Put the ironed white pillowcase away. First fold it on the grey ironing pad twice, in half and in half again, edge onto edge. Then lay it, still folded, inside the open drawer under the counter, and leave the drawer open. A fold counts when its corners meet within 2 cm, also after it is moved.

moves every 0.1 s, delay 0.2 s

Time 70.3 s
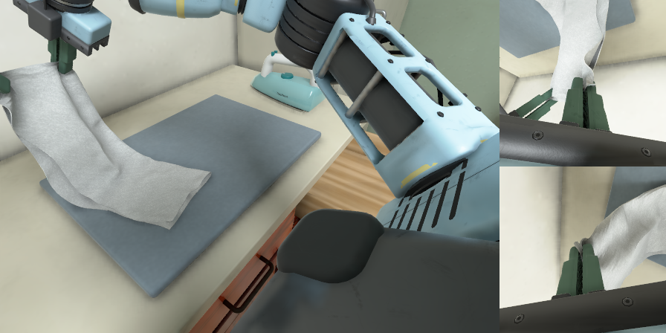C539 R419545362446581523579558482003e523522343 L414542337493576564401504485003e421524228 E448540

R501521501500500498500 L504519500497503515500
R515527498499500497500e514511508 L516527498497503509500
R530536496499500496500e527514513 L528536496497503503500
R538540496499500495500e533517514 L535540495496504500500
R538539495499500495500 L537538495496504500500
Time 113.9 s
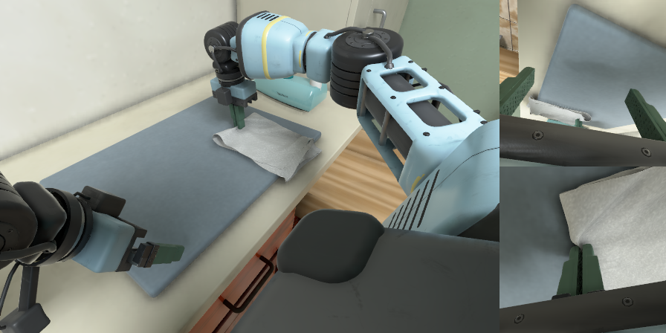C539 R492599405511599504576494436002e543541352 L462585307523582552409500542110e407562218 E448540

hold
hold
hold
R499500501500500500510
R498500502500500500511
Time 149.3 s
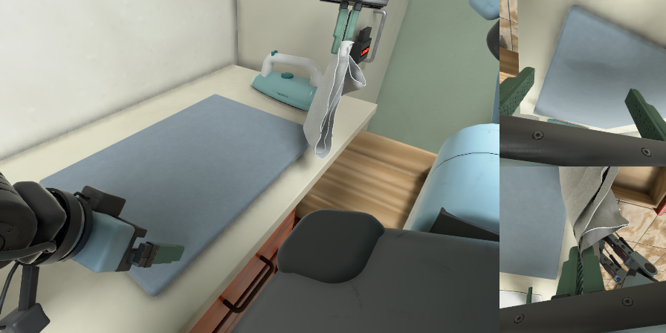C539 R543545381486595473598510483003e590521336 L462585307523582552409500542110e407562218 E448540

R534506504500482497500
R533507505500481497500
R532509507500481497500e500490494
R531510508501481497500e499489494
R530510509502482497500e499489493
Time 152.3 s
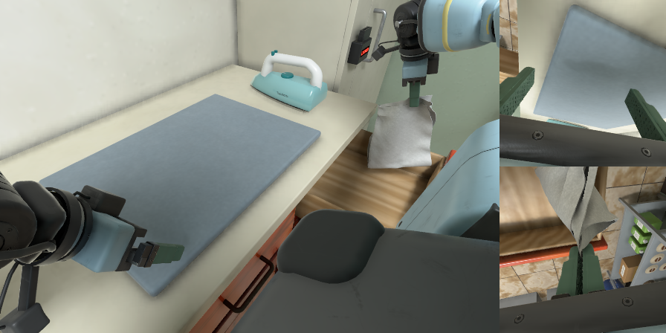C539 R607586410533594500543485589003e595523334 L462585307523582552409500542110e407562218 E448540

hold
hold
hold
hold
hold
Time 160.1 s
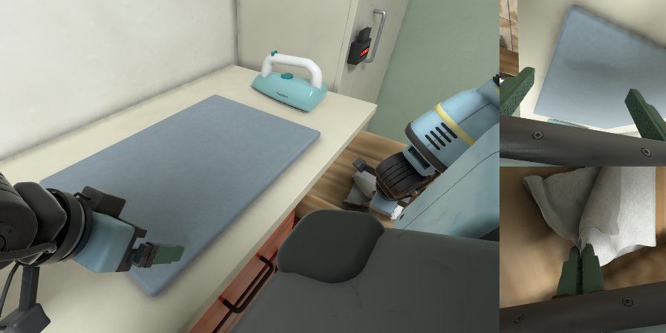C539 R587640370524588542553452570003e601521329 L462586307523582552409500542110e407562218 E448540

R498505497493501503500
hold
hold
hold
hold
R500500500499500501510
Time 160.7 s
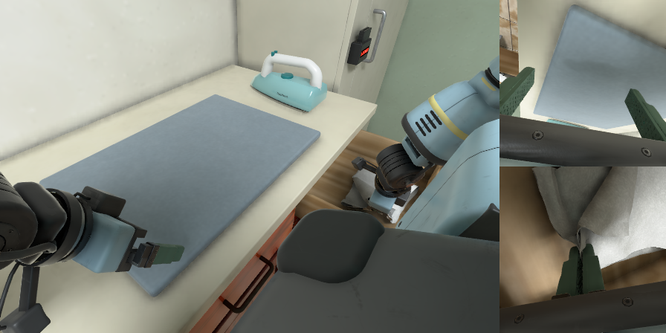C539 R586642369519594530557465575003e598520331 L462586307523582552409500542110e407562218 E448540

R499500499498500501505
R498500498497500501500
R498500497496500501508
R498500498495500502516
R498500498496501502500
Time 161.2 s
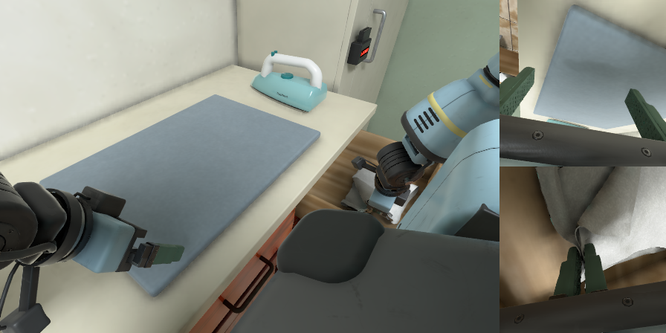C539 R585642368517595526557468576009e597519331 L462586307523582552409500542110e407562218 E448540

R498500497496501502506
R497500495493500504500
R496499493491500506500
R494498493490500507505e497495499
R494497492489500508500e511501493
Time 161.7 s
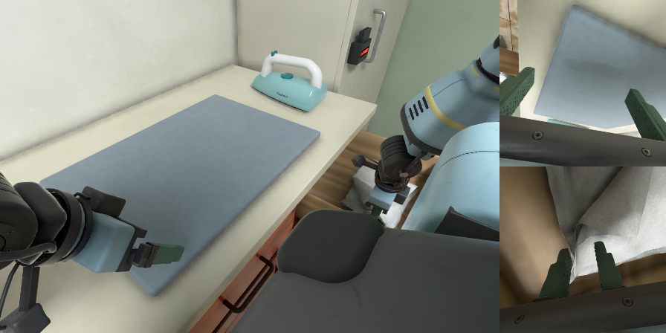C539 R584642366512598516559480578029e593517332 L462586307523582552409500542110e407562218 E448540

R493496490488500509504
R493494491488501510500
R493491492489503509500
R496484496494506506500
R500478501498510502500
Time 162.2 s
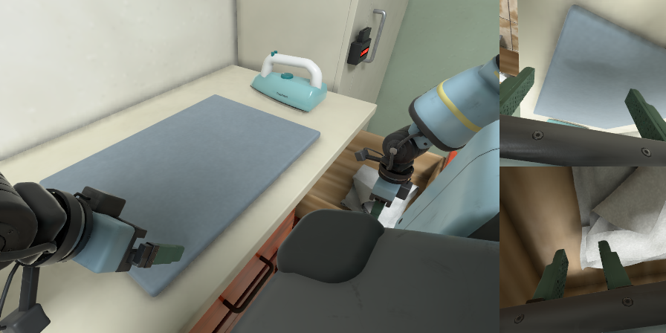C539 R581640362497600496562505579038e599518329 L462586307523582552409500542110e407562218 E448540

R503476506500513499500
R504478509501514499500
R506483511501515499500
R507488512501516498500
R508492512501517498500
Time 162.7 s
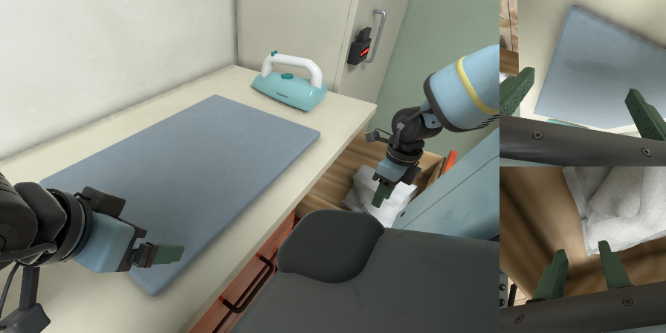C539 R582628365494600495576508564038e601512324 L462586307523582552409500542110e407562218 E448540

R509493514501518498500
R509493515501518498500
R509494515501517498500
R510494514501517499500
R510494514501517499500
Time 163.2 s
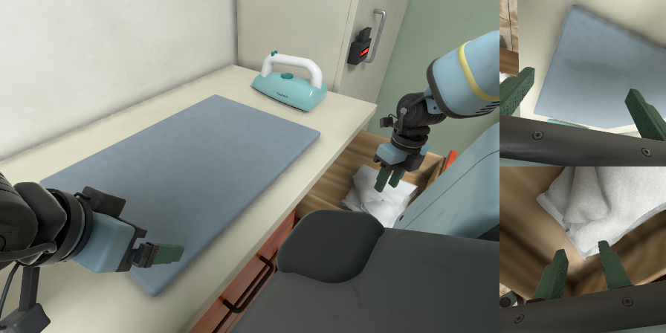C539 R586624372496600498593504536038e599510324 L462586307523582552409500542110e407562218 E448540

R510494514500517498500
R509495515500517498500
R509495515501518498500
R509495513501516498500
R505496508501510499500
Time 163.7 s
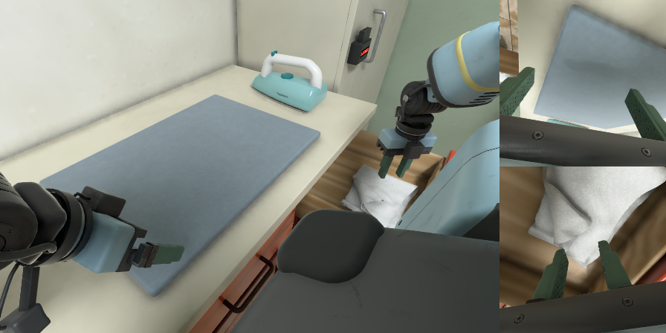C539 R592621380499600499600501504038e596510326 L462586307523582552409500542110e407562218 E448540

hold
hold
hold
R500505502499496506506
R499510504498492511512
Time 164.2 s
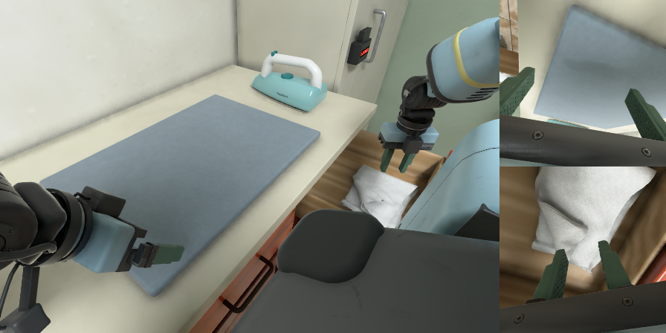C539 R593620383500600500600500492038e595511328 L462586307523582552409500542110e407562218 E448540

R497512505498491514500
R497511505499491514506
R496510504499491514500
R496510504499491514506
R497510504498491514500
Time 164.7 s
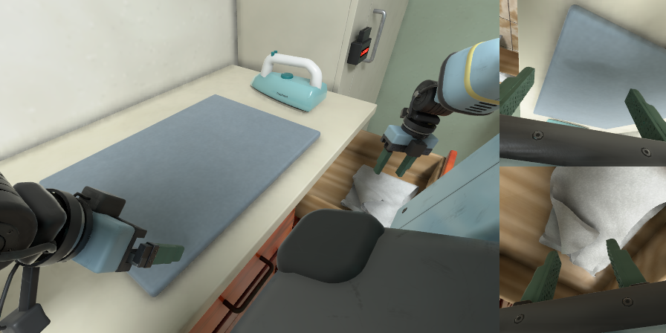C539 R592625385479598496598521506056e603521327 L462586307523582552409500542110e407562217 E448540

R497510504498491513506
R497510504499491513500
R497510503499491513500
R496511502499493511500
R496512501499495508500
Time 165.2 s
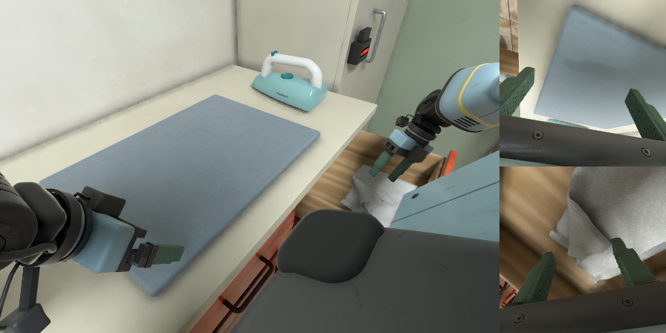C539 R590630387457589488587545520068e605536330 L462586307523582552409500542110e407562218 E448540

R496512500500497505500
R495513500500498503503
R495513499499499502500
R495512499499499502500
R497508499
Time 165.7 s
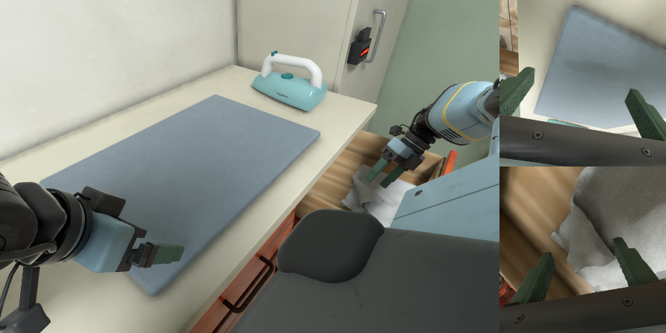C539 R588637388448583483579555526071e602547334 L462586307523582552409500542110e407562218 E448540

hold
hold
hold
R497502499
R494504499
R492503498
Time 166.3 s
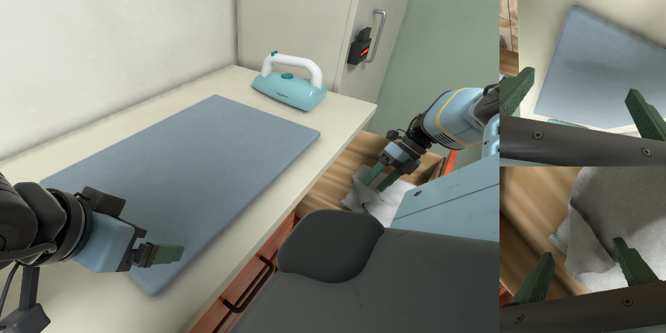C539 R587639387446583482578556526071e601550335 L462586307523582552409500542110e407562218 E448540

R491502498
R491500498
R491500498
R491500498
R491499498
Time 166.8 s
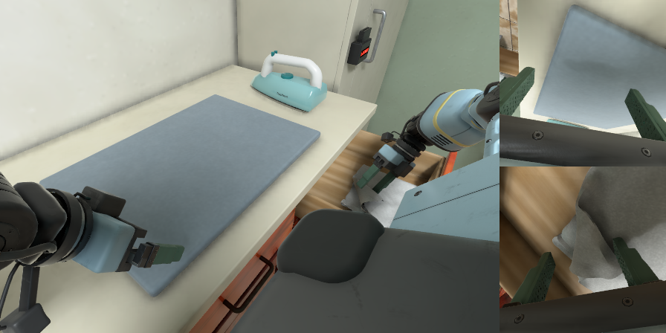C539 R583641386447583482578556526071e601549335 L462586307523582552409500542110e407562218 E448540

R492497498500501500500
R492496499500502500500
R493495499500502500500
R494494499500502500500
R493493499500502500500
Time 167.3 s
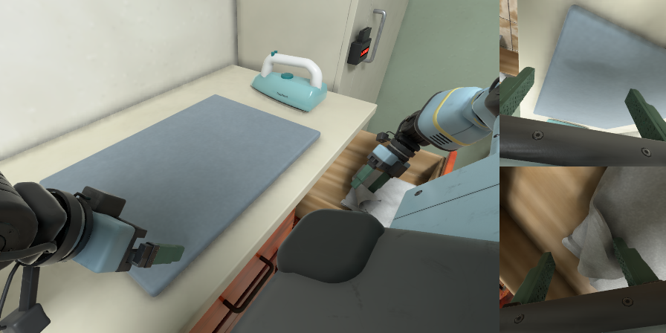C539 R578640385446583483579556525071e602546334 L462586307523582552409500542110e407562218 E448540

R493494500500502500500
R496496500
hold
hold
hold
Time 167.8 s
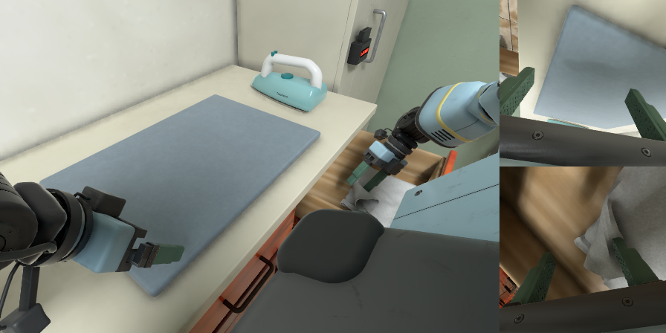C539 R575636385446583485580556523071e603542333 L462586307523582552409500542110e407562218 E448540

hold
R497500500500503500500
R494500500500505500500
R492500500500505500500
R492500501500505501500
R492500500500506501500
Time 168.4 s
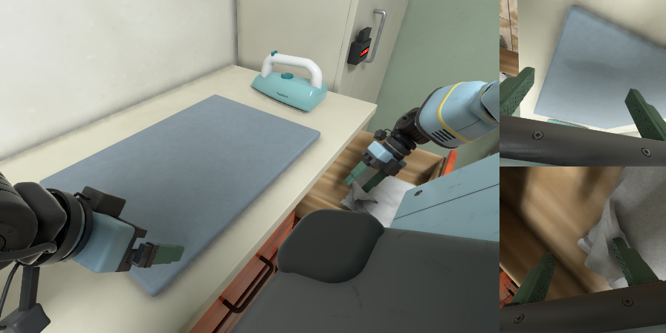C539 R573637385445583487581556519071e604542332 L462586307523582552409500542110e407562218 E448540

R493499500500506500500
R493499500500505500500
R492500500500505500500
R492500500500505500500
R493500500500505500500
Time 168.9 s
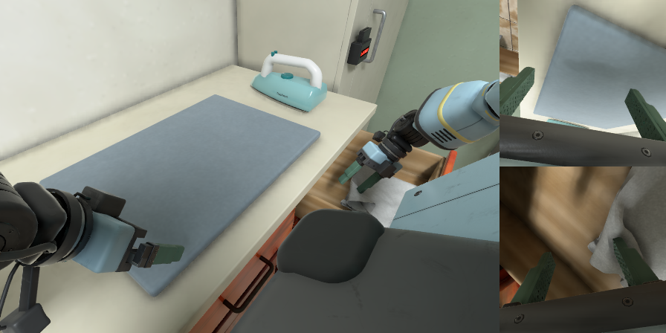C539 R569636385444582493582557510071e605539331 L462586307523582552409500542110e407562218 E448540

hold
R499500500500501500500
hold
hold
R501494501500502500500e504498496
R503489501
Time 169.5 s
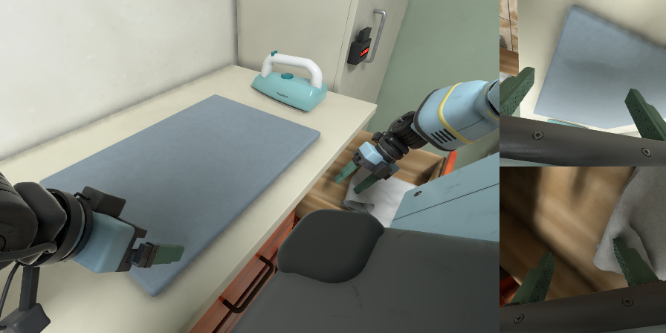C539 R567636385444582496582557506071e605538331 L462586307523582552409500542110e407562218 E448540

R511490497500498500500
R521496491500493500500
R525500488500490500500
R524502488500489500500
R518506490500491500500
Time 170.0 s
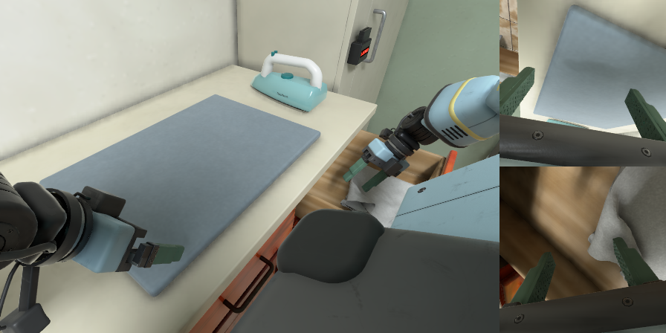C539 R573633383444582493582557510071e607536329 L462585307523582552409500542110e407562218 E448540

R511511491500493500500
R505514493500495500500
R502514495500497500500
R497510495500498500500
R493505496
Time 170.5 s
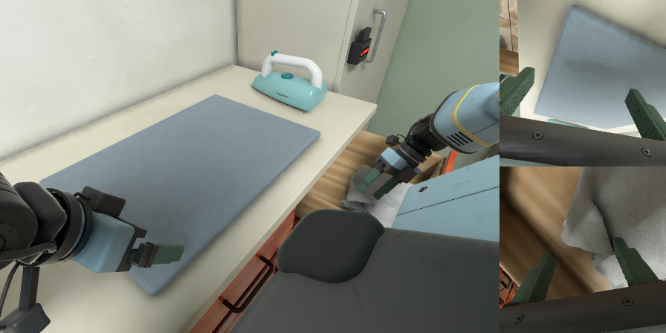C539 R580638378445582486580557521071e607539329 L462585307523582552409500542110e407562217 E448540

R491501496
R491500497
R491499498500501500500
R491498498500502500500
R491497498500503500500
